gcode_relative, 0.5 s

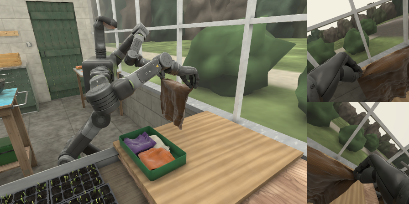R 484 -318 1119, 38 13 -92, 87 29 40, 0, tips 13 41 125, 22 50 126, 3 51 125, -12 47 122, -27 49 109. L 374 -84 1120, 48 -19 -86, -86 -32 -41, 0, tips 12 -39 125, 21 -46 124, 4 -49 127, -13 -47 122, -28 -49 109. Base. Camera 203 -1178 1379, 9 93 -36, 99 -11 -4

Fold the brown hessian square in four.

G4 P0
